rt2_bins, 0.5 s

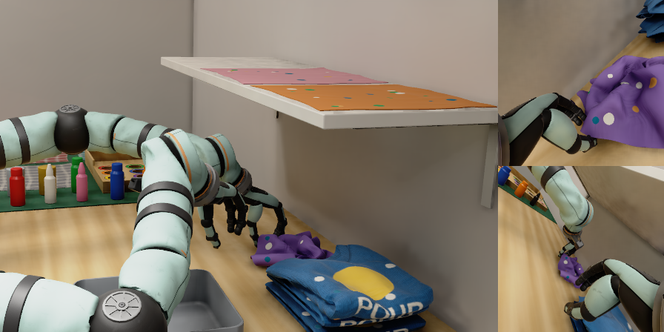R 652 -38 878, 23 16 -96, 79 55 28, 32, tips 13 17 104, 18 62 105, 4 61 106. L 798 145 796, 10 2 -99, -98 -17 -11, 29, tips 12 -19 105, 17 -60 105, 3 -60 106. Base. Camera 327 -1025 1232, 34 91 -23, 94 -34 3

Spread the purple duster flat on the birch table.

0 128 128 128 128 128 128 155 128 128 128 128 128 128 128 128 128 129 128 127 128 128 128 201 128 123 128 129 131 128 128 134 128 128 128 128
